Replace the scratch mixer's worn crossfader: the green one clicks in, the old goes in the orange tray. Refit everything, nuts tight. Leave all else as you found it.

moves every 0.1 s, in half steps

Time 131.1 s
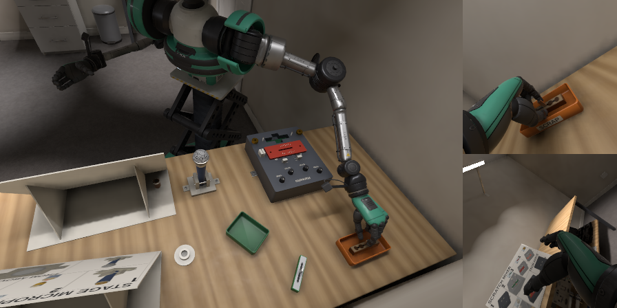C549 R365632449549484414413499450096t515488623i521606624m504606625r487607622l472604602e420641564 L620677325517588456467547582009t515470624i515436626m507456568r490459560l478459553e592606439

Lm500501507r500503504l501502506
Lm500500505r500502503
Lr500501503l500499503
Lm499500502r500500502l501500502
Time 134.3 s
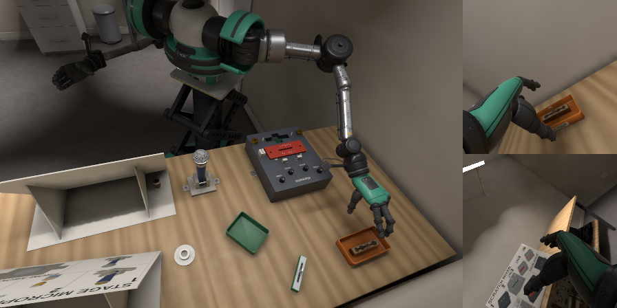C549 R365632449549484414413499450096t515488623i521606624m504606625r487607622l472604602e420641564 L614660332517588456467547582096t515511623i524395624m506394625r490460566l479461560e594592448

L476470485500494502500t500484501i500511501m500513500
L452468470499484506500t500489500i500512500m500513500
L432474457498474511500t500490499i500511499m500512500
L415484444502466516500t500488500i500511500m500512500
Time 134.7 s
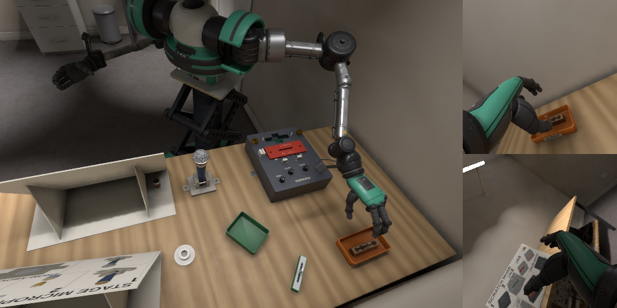C549 R365632449549484414413499450096t515488623i521606624m504606625r487607622l472604602e420641564 L605654326518589457456546577067t515493624i524410625m506411625r490460566l479461560e594588442

L407494438505460519500t500485500i500512500m500512500
L404506435514456523500i500513500m500512500
L406514434523454525500t500501500i500508500m500507500
L408524436532454529500t500497500i500502500
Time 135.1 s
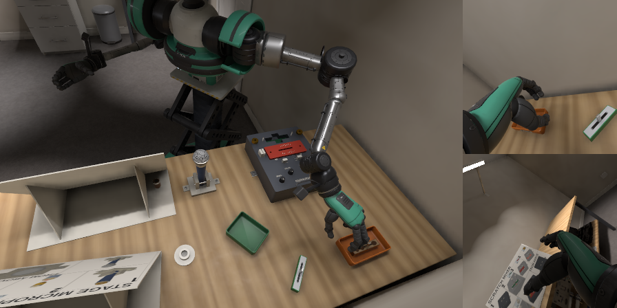C549 R365632449549484414413499450096t515488623i521606624m504606625r487607622l472604602e420641564 L586655313514595471427530562040t515480625i524425625m506425625r490460566l479461560e587591420

L411534437538456530500t500500499i500502500m500501500
L419548444537464524500t500496500i500504500m500503500
L431556453529474518500t500496500i500503500
L454554470514486509500t501488498i499506499m500507498r500500498l500499498
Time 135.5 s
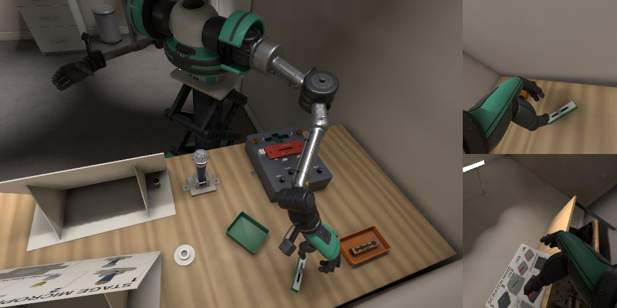C549 R365633448549484414413499450096t515488623i521606624m504606625r487607622l472604602e420641564 L568665302501600498410502543035t515478624i524428625m506428625r490460566l479461560e568597394

L473540484505494503500t500499500i500501500m500501500r499500500l500499500
L490522494r500500501
Lm500497501l500500501
Li500499500
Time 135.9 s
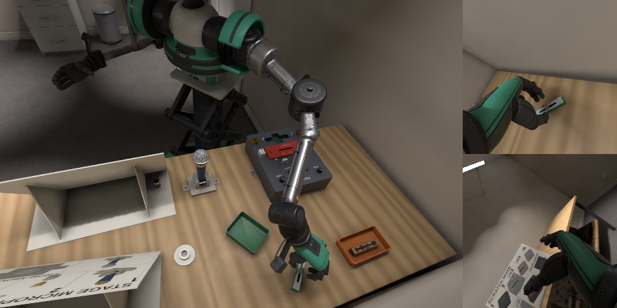C549 R365632449549484414413499450096t515488623i521606624m504606625r487607622l472604602e420641564 L564671300500600500409500541033t515477624i524429625m506429625r490460566l479461559e562599390

hold
L502502500t500501500
L507510502
L511522503500502500500
L509530504e498502499
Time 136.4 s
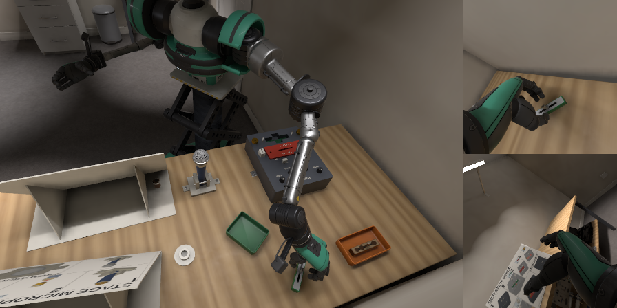C549 R365632449549484414413499450096t515488623i521606624m504606625r487607622l472604602e420641564 L566673300500600500409500541034t515478624i524429625m506429625r490460566l479461559e562600391

L502534501e490504492
L500528500
L500522500t500497500i500502500m500502500
L500516500t500495500i500504500m500505500
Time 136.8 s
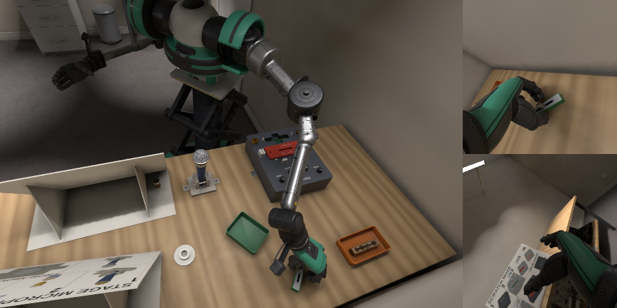C549 R365633448549484414413499450096t515488623i521606624m504606625r487607622l472604602e420641564 L566680300500600500409500542033t515477624i524429625m506429625r490460566l479461559e561601390

L500514500i500504500
L500510500t500496500i500504500m500505500
Lt500496500i500504500m500505500
Lt500496500i500504500m500505500
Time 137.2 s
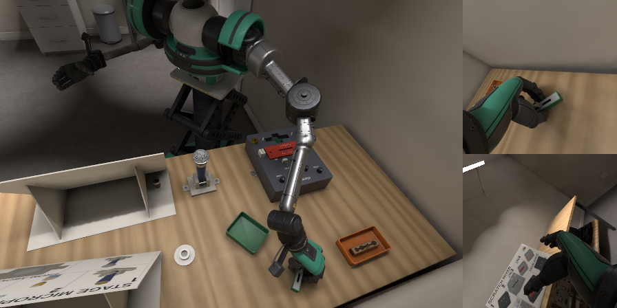C549 R365632448549484414413499450096t515488623i521606624m504606625r487607622l472604602e420641564 L566682300500600500409500542022t515472624i524434625m506435625r490460566l479461559e560602389

Lt500496500i500505500m500505500
Lt500499500i500505500m500501500
Lt500501500i500503500m500499500
Lt501492498i499502499m500504498r500500499l500500499
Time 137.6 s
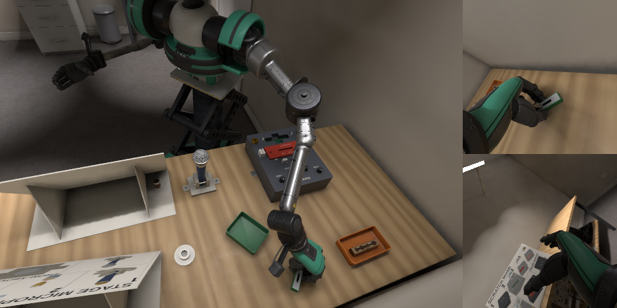C549 R365632449549484414413499450096t515488623i521606624m504606625r487607622l472604602e420641564 L566682300500600500409500542018t515471625i524438626m506437625r490460566l479461559e560602389

Lt502482495i499505498m500508497r500500497l500500497
Lt502477492i499509497m499510496
Li499510497m499510496r500500497l501499497
L500496500m499511496r500500497l501499498
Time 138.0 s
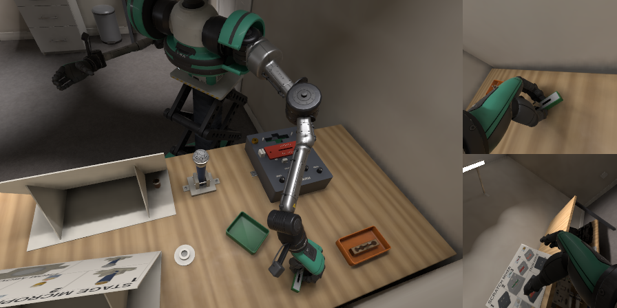C549 R365632449549484414413499450096t515488623i521606624m504606625r487607622l472604602e420641564 L566682300500600500409500542015t515468624i524438625m506438625r490460563l479460556e560602389

L500482500t502480493i498511496r500500497l501499498
L500466500r500500497l500500498
L497452503
L493442504r500499497l500500498
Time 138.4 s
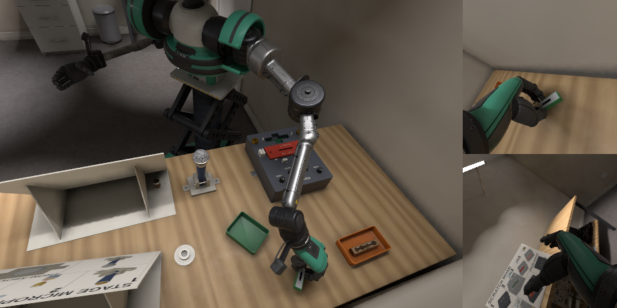C549 R365632448549484414413499450096t515488623i521606624m504606625r487607622l472604602e420641564 L566676301500600500409500542015t515468624i524438625m506439625r490460560l479460554e562600390

L489432507498502500500
L484428510496504499500
L469436518489512497500m500511495r499499498l500499498
L451446526478520495500
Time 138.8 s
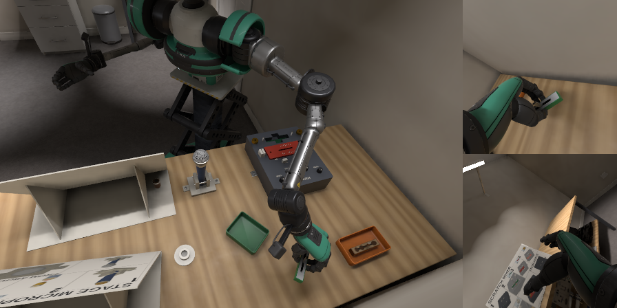C549 R365632448549484414413499450096t515488623i521606624m504606625r487607622l472604602e420641564 L562662303501600496411503545015t515468624i524438625m506439625r490459557l479459552e568596395

L429460538467530491500
L413472548460540489500t501480493r500498499
L403478552462544487500
L403478552466542486500
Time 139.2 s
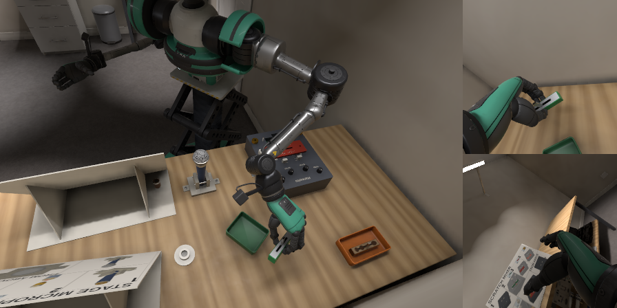C549 R365632449549484414413499450096t515488623i521606624m504606625r487607622l472604602e420641564 L545654311504595469427524564014t515468624i524438625m507439625r490457556l478458551e578594405

L403478548472542486500
L403478548476542487500
L405476548483540488500
L406476547487540489500
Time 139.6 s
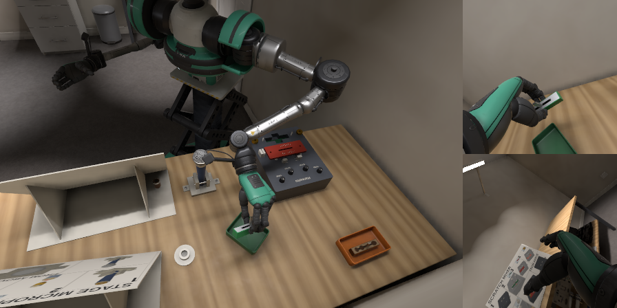C549 R365632449549484414413499450096t515488623i521606624m504606625r487607622l472604602e420641564 L524649321501587451452543576014t515468624i524438625m507439625r490457556l478458551e581594408

L411474542489538490500
L421476538490534492500
L437482530492524494500
L458488520495516495500
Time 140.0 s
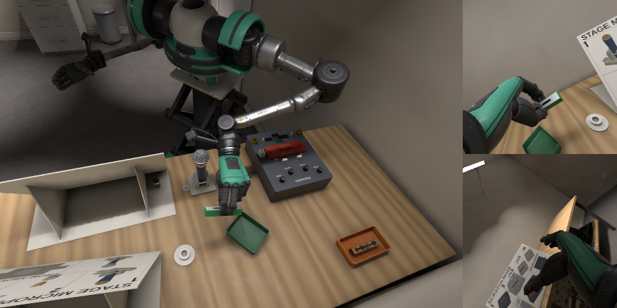C549 R365632449549484414413499450096t515488623i521606624m504606625r487607622l472604602e420641564 L507644329494584446474551582014t515468624i524438625m507439625r490457556l478458551e580594407

L480492511498510499500
L495498503500504500500
hold
hold
hold
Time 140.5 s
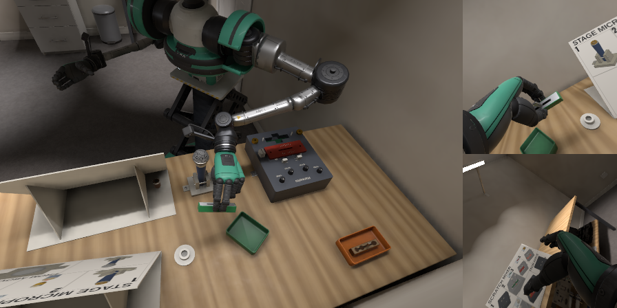C549 R365632448549484414413499450096t515488623i521606624m504606625r487607622l472604602e420641564 L504643330492583445478552583014t515468624i524438625m507439625r490457556l478458551e580594407

hold
hold
hold
L502500501
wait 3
B500500502
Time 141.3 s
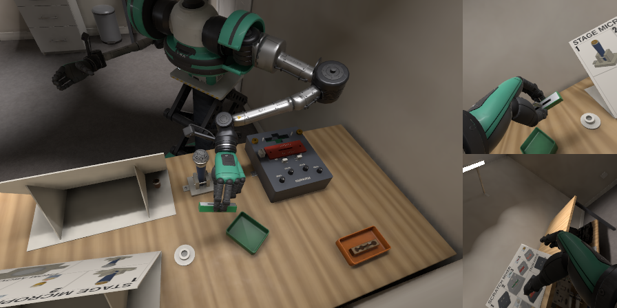C549 R365632449549484414413499450096t515488623i521606624m504606625r487607622l472604602e420641564 L504643330492583445478552583014t515468624i524438625m507439625r490457556l478458551e580594407

B499499508
L500498500 B498498517
B496497526
B495496535
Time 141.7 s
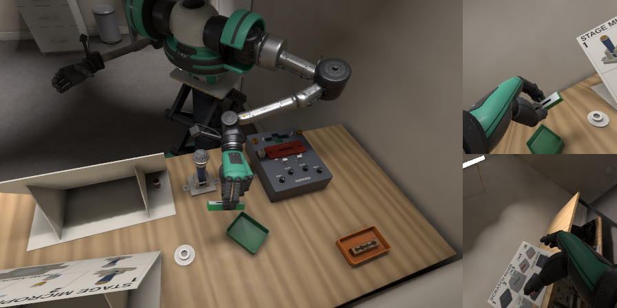C549 R367633444553484417416499446096t515488623i521606624m504606625r487607622l472604602e416641562 L512643332495583445474552581014t515468624i524438625m507439625r490457556l478458551e583594413

B494495544
B494494552
B493493559
B492492565
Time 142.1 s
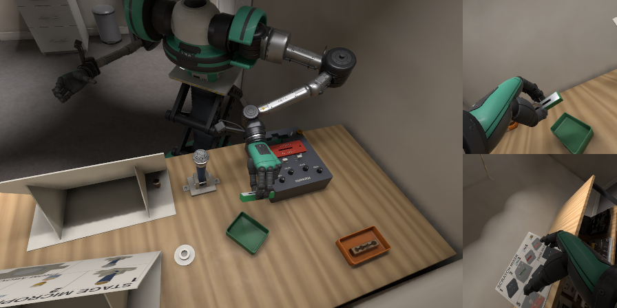C549 R375632431565484426425499434096t515488623i521606624m504606625r487607622l472604602e406641555 L535643342503583445462552577014t515468624i524438625m507439625r490457556l478458551e593594433

B491492571
B491491576
B490491579
B490490581
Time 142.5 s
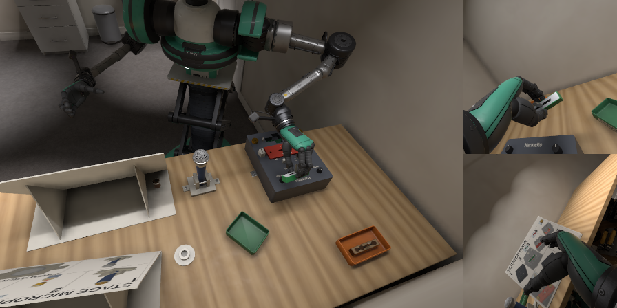C549 R390632415580484442441499419096t515488623i521606624m504606625r487607622l472604602e392641542 L565643363515583447446552566014t515468624i524438625m507439625r490457556l478458551e602594464

B490490583
B490490583
B490491582
B490491580
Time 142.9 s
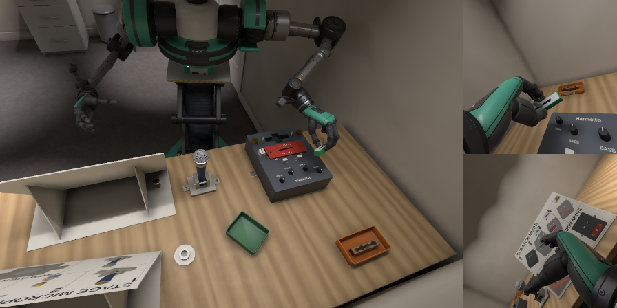C549 R410632400592484463462499407096t515488623i521606624m504606625r487607622l472604602e381641525 L592643393528583452432552551014t515468624i524438625m507439625r490457556l478458551e604594500

B490491578
B491491573
B492492568
B492493562
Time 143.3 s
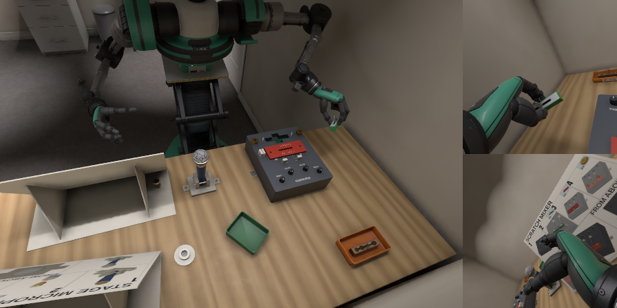C549 R430632392597484484484499401096t515488623i521606624m504606625r487607622l472604602e375641507 L610643425537583459422552535014t515468624i524438625m507439625r490457556l478458551e598594532

B493494556
B494494548
B495495540
B496497531
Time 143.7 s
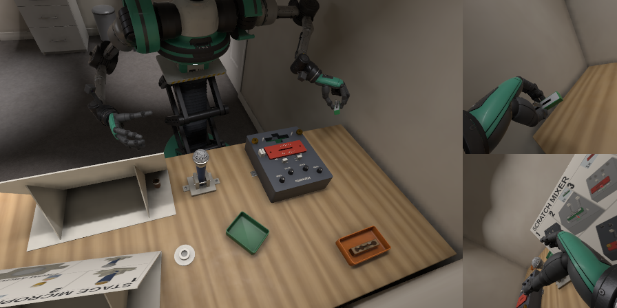C549 R445632389599484499498499400096t515488623i521606624m504606625r487607622l472604602e373641495 L618643448543583465418552523014t515468624i524438625m507439625r490457556l478458551e590594552

B497498522
B498498513
hold
hold
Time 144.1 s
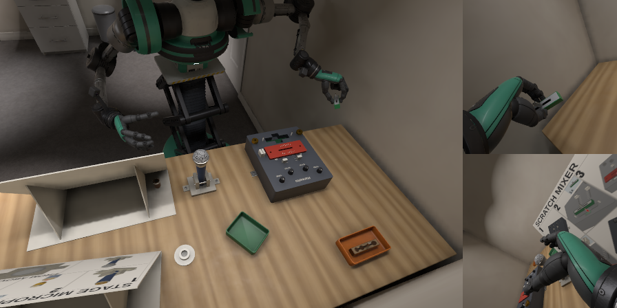C549 R449632389599484503503499400096t515488623i521606624m504606625r487607622l472604602e373641491 L619643456544583467417552519014t515468624i524438625m507439625r490457556l478458551e587594558

Lt502480493i499510497m499512494
hold
hold
hold
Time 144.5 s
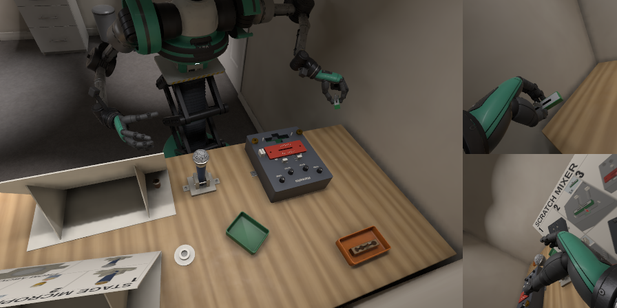C549 R449632389599484503503499400096t515488623i521606624m504606625r487607622l472604602e373641491 L619643455544583467417552519014t515468624i524439625m507439625r490457556l478458551e587594558

L485500489502506500500
L470502476506514501500
L450504463509522502500
L435504452511530502500
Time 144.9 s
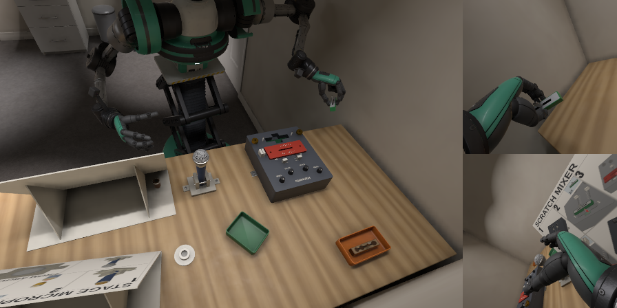C549 R449632389599484503503499400096t515488623i521606624m504606625r487607622l472604602e373641491 L613644451541585467419551529014t515468624i524439625m507439625r490457556l478458551e588595556

L425506444515534501500
L420506439517538502500
L419506435520540506500
L421506435522540507500
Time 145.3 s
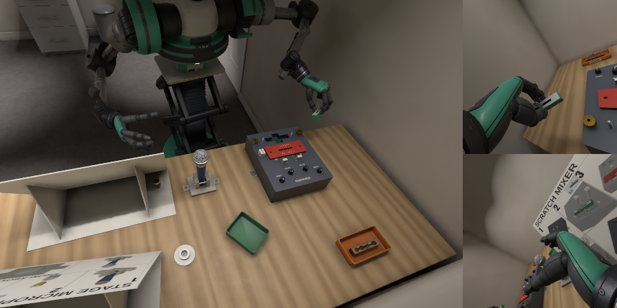C549 R449632389599484503503499400096t515488623i521606624m504606625r487607622l472604602e373641491 L596645438530590468430544556014t516468624i524439625m507439625r490457556l478458551e591597548

L421510435527542508500
L419510435529544511500e514498429
L421512435535544516500
L422514434538542520500
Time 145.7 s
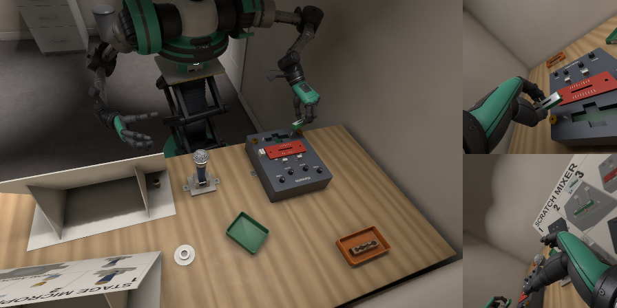C549 R449633389599484503503499400096t515488623i521606624m504606625r487607622l472604602e373641491 L578648425514597482449523583014t516468624i524439625m507439625r490457556l478458551e594598532

L425520438533538519500
L434524446525530517500
L452528462513518511500
L470526476
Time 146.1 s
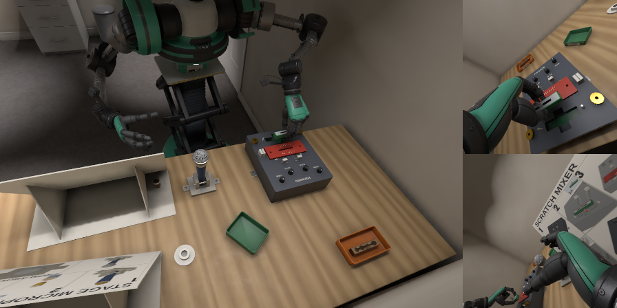C549 R449633389599484503503499400096t515488623i521606624m504606625r487607622l472604602e373641491 L564654414501600500467500594014t516468624i524439625m507439625r490457556l478458551e593599515

L486516491500502502500
hold
hold
hold
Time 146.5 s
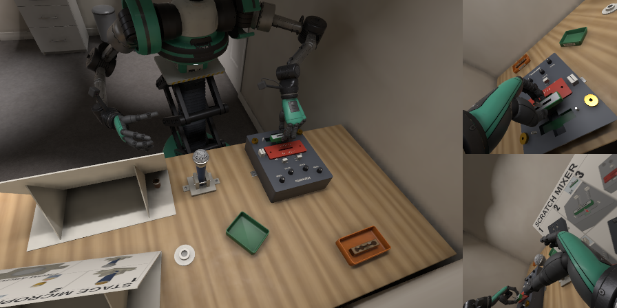C549 R449632389599484503503499400096t515488623i521606624m504606625r487607622l472604602e373641491 L562656413500600500468500595014t516468624i524439625m507439625r490457556l478458551e592600513

hold
L497506513
L492514529498502500500
L490520535
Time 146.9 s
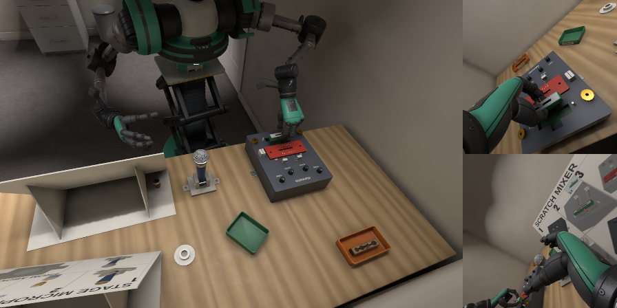C549 R449632389599484503503499400096t515488623i521606624m504606625r487607622l472604602e373641491 L561658416499600499469501595014t516468624i524439625m507439625r490457556l478458551e593600515

L491522533499502502500
L495522522499502502500
L497522511
L497514505
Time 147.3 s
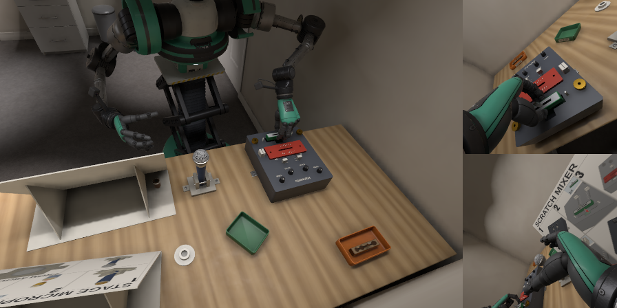C549 R449632389599484503503499400096t515488623i521606624m504606625r487607622l472604602e373641491 L560663420498600499470501595014t516468624i524439625m507439625r490457556l478458551e593602520

hold
hold
L500502500498500500500
L500504500
L500508500e500496498
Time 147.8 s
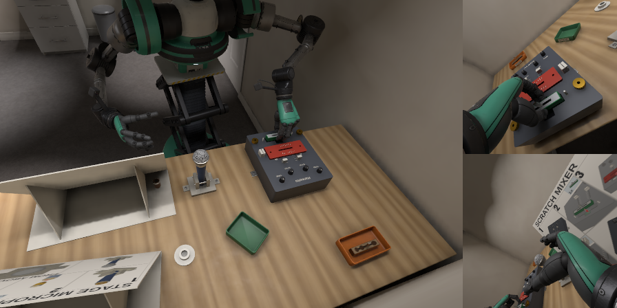C549 R449632389599484503503499400096t515488623i521606624m504606625r487607622l472604602e373641491 L560663421498600498470502595014t516468624i524439625m507439625r490457556l478458551e593603520

L500510500
L500512500
L500514500
L500512498
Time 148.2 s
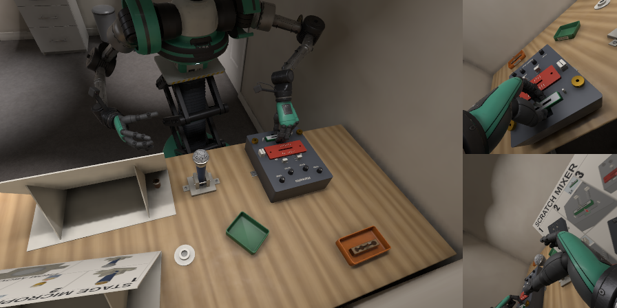C549 R449632389599484503503499400096t515488623i521606624m504606625r487607622l472604602e373641491 L560666421498600498470502595014t516468624i524439625m507439625r490457556l478458551e593603520

L500512500
L500508500m499510495
hold
hold
L500504500500500500500t500489497i499505498m499505498
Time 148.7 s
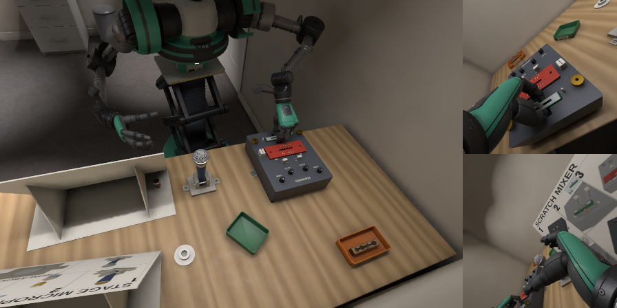C549 R449632389599484503503499400096t515488623i521606624m504606625r487607622l472604602e373641491 L560667420498600497470502595014t516469624i524439625m507440624r490457556l478458551e593603520

Lt500499500i500499500m500500501
Lt500501500m500499500
Li500498500m500498500
Lt500501499i500497500m500497500
